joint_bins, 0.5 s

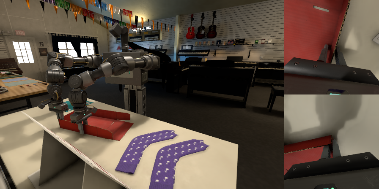R joints 98 17 -117 78 -67 12 -30, 596 -184 843, 1 0 -100, 4 -100 0, 9. L joints 95 -11 -125 55 -62 23 72, 603 8 823, 1 1 -100, 100 4 1, 24. Torso joints 688. Base. Camera 1098 591 1254, -88 -37 -30, -38 92 -2

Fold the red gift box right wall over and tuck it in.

128 128 128 128 128 128 128 17 149 137 156 157 117 125 143 47 128 128 128 128
